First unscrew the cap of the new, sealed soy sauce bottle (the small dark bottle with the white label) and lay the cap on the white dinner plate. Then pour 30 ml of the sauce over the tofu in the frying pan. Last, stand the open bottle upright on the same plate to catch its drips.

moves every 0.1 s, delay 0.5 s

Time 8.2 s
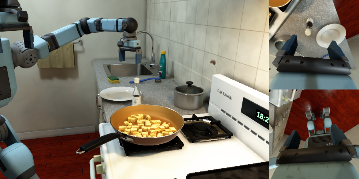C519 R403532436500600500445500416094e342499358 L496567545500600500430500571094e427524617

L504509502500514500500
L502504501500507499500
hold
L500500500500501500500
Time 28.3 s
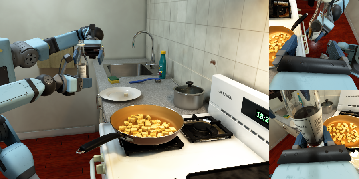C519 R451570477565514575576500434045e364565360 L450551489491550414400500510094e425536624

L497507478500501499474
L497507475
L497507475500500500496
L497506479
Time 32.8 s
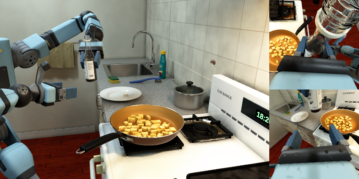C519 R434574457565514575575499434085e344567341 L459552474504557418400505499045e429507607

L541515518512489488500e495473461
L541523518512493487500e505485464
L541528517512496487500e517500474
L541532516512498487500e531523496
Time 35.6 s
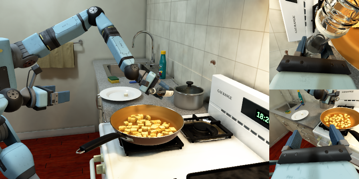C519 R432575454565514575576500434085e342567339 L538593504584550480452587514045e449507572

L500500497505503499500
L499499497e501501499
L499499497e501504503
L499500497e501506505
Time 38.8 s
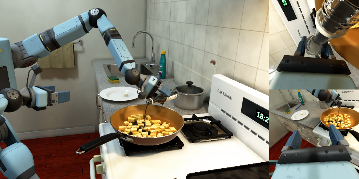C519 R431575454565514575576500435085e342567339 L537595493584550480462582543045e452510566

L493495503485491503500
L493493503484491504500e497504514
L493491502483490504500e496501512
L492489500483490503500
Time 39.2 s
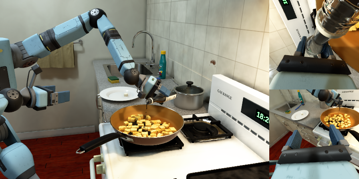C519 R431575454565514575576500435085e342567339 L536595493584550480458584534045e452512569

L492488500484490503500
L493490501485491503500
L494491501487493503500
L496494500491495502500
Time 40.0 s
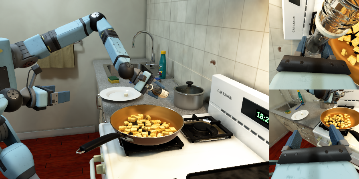C519 R431575454565514575576500435085e342567339 L530588495585550481447582479045e449517582

hold
hold
hold
hold
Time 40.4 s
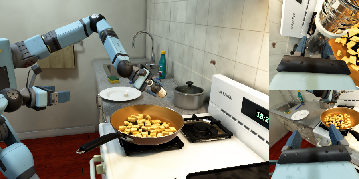C519 R431575454565514575576500435085e342567339 L529587495584550480446579471045e449518583

hold
hold
hold
hold
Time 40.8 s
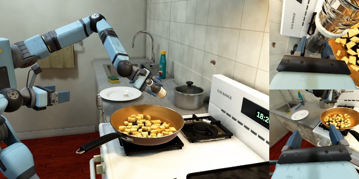C519 R431575454565514575576500435085e342567339 L529587495585550480447579470045e449518583

hold
hold
L497499506498499500500
L493498513496497501500
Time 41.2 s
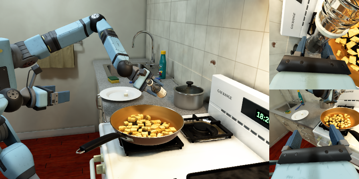C519 R431575454565514575576500435085e342567339 L529587495585550480447579470045e449518583

L488497523493495502500
L483495531489493502500
L478494540486491502500
L476494546484489502500
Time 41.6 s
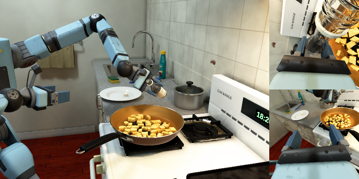C519 R431575454565514575576500435085e342567339 L529587495585550480447579470045e449518584

L475494548484489503500
L475494547484489503500
L475494547483489503500
L475494547483489503500
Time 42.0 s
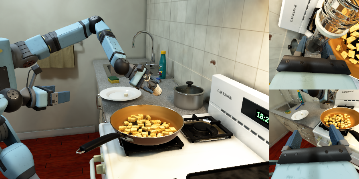C519 R431575454565514575576500435085e342567339 L523585506585550481448572455045e442525601

L475496547484489503500e450586529
L475498547485489502500e449580517
L475502547487490502500e447571510
L475506546488492502500e446562504
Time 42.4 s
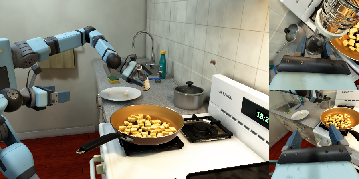C519 R431575454565514575576500435085e342567339 L512582528585549483455555430045e424548626

L476512546490493502500e446552500
L477517546491493502500e445543498
L477519545492494501500e444536496
L476519545492494501500e444530494
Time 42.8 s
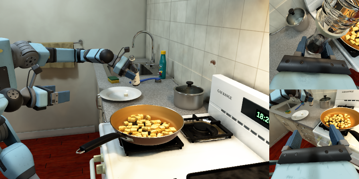C519 R431575454565514575576500435085e342567339 L501581548586549485465534413045e402584635

L476519545492494502500e446524492
L477519543492495502500e448518491
L479521539493495501500
L482523534494496501500
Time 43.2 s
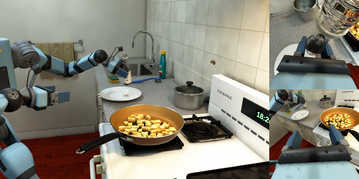C519 R431575454565514575576500435085e342567339 L490587569586550486474519405045e377604634

L486526525496497501500
L491527517498498500500
L496526508499499500500
L499523502
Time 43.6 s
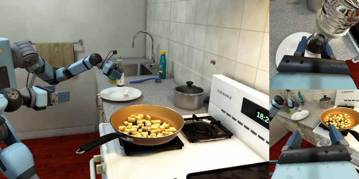C519 R431575454565514575576500435085e342567339 L480596588585550487481506402045e354613631

L500517500
L499511500
L499506500
L500503500
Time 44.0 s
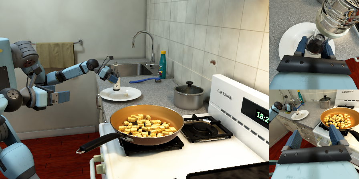C519 R431575454565514575576500435085e342567339 L475608598586550488485501401045e343617626

hold
hold
hold
L500502500500499501540
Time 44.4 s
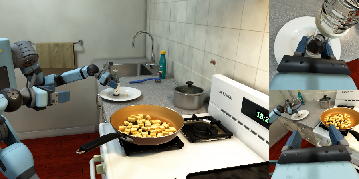C519 R431575454565514575576500435085e342567339 L475614599586550488485500401045e341619625

L500502500500499500540
L500502500499500500540
L500500500499500500537
hold
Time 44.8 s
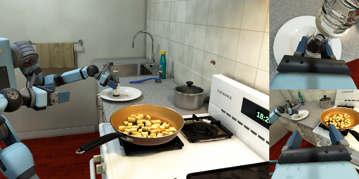C519 R431575454565514575576500435085e342567339 L475615599586550488485500401045e341619625

hold
hold
hold
hold
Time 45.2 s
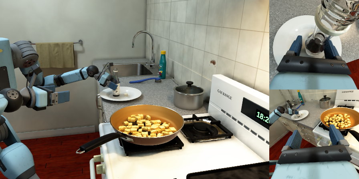C519 R431575454565514575576500435085e342567339 L475615599586550488486500401085e341619624

L499499500
L498498500
L493494501
L487488502
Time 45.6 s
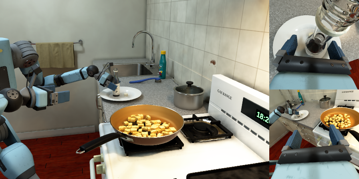C519 R431575454565514575576500435085e342567339 L475615599586550488486500401094e341619624

L482480502
L480473502
L481466502e492495502
L483462502e499502499
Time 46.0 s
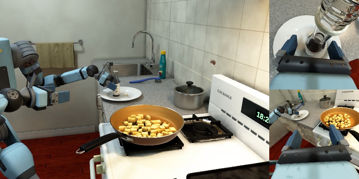C519 R431575454565514575576500435085e342567339 L474614599586550488486500401094e340619624

L486462502e503499502
L489464502e505492507
L492472501
L495481501
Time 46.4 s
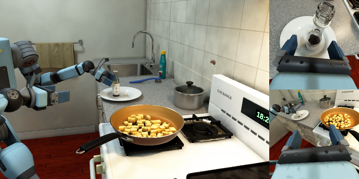C519 R431575454565514575576500435085e342567339 L466604600586550488486500401094e334616625

L498491500
hold
L500500500
hold
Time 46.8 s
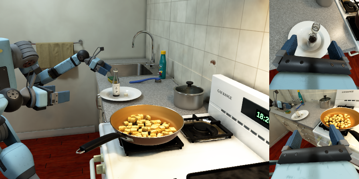C519 R431575454565514575576500435085e342567339 L460588601586550488486500401094e336614627

hold
hold
hold
hold
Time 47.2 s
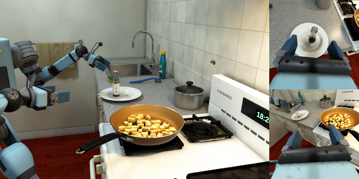C519 R431575454565514575576500435085e342567339 L459584601586550488486500401094e336613628

hold
hold
hold
hold
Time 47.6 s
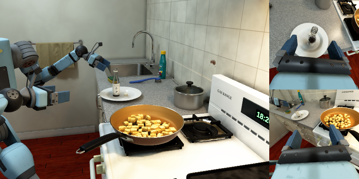C519 R431575454565514575576500435085e342567339 L459584601586550488486500401094e336613628

hold
hold
hold
hold
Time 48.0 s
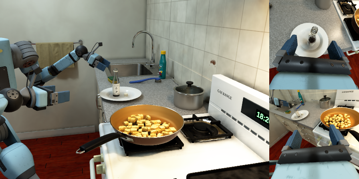C519 R431575454565514575576500435085e342567339 L459584601586550488486500401094e336613628

hold
hold
hold
hold
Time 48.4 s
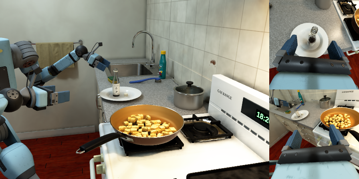C519 R431575454565514575576500435085e342567339 L459584601586550488486500401094e336613628

hold
hold
hold
hold
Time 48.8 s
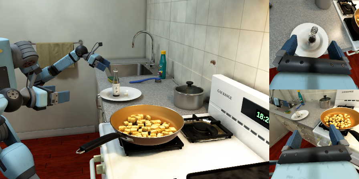C519 R431575454565514575576500435085e342567339 L459584601586550488486500401094e336613628

done
